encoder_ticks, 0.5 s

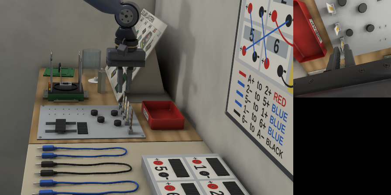R joints 16 58 60 0 62 73, 613 -158 887, 0 0 -100, -100 -2 0, 13. Torso joints 520. Base. Camera 425 -1413 1283, 19 93 -31, 98 -18 7
2229,2704,2736,2046,2752,2878,13,520,0,0,2048

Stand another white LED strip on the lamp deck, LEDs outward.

2228,2719,2732,2046,2742,2884,13,520,0,0,2048
